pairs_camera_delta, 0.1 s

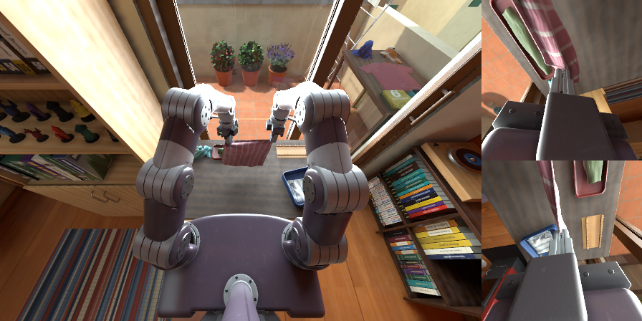R 158 -103 784, -1 54 84, 0 -84 54, 2. L -57 -96 800, 1 53 85, -57 70 -43, 2. Base. Head 0 57. Camera 894, 0 -54 -84

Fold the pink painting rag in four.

R: position x=+1 y=+0 z=+0 rotation rx=+0.0 ry=+0.3 rz=-0.2 grip=+1 | L: position x=-1 y=+0 z=+0 rotation rx=+0.0 ry=-0.5 rz=+0.2 grip=+1 | base forward=+0 left=+0 turn_left=+0.0 | head pan=-0.1 tilt=+0.0
